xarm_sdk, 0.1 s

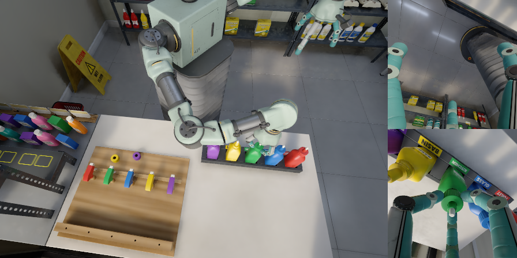R 550 -144 167, 0 0 -100, 77 64 0, 32, tips 0 -24 146, 20 12 146, -21 12 146. L 451 201 416, 0 0 -100, 0 -100 0, 142, tips 0 82 147, 71 -41 147, -71 -41 147. Base. Camera 581 -548 879, -34 34 -88, 72 69 -1
right.set_servo_cartesian([550.0, -143.8, 167.1, 180.0, -0.1, 129.8])
right.set_gripper_position(189)
right.move_thumb(0.0, -24.0, 145.7)
right.move_index(20.0, 12.2, 146.1)
right.move_middle(-21.0, 11.6, 146.0)
left.set_servo_cartesian([451.1, 200.8, 415.5, -180.0, 0.1, 0.0])
left.set_gripper_position(850)
left.move_thumb(0.0, 82.0, 146.6)
left.move_index(71.1, -41.0, 146.5)
left.move_middle(-71.1, -41.0, 146.5)
base.move(0.0, 0.0, 0.0)

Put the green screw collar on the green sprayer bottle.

right.set_servo_cartesian([550.0, -144.9, 164.7, 180.0, -0.1, 148.3])
right.set_gripper_position(211)
right.move_thumb(0.0, -25.8, 145.7)
right.move_index(21.4, 12.7, 145.8)
right.move_middle(-23.1, 12.6, 145.0)
left.set_servo_cartesian([451.8, 200.6, 415.2, -180.0, 0.1, 0.0])
